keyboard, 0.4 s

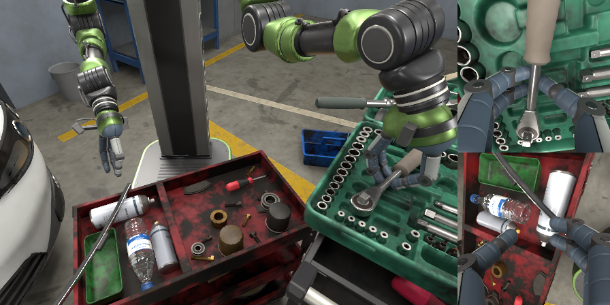R -310 506 520, 1 88 -47, -63 37 68, 37, tips 0 -28 145, 12 27 146, -12 27 146. L 274 342 322, 5 100 4, 61 0 -79, 6, tips 0 12 145, 12 -10 146, -12 -11 146. Camera 1205, -1 66 75, 100 1 0

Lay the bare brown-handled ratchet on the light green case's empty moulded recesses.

L> f7 x6
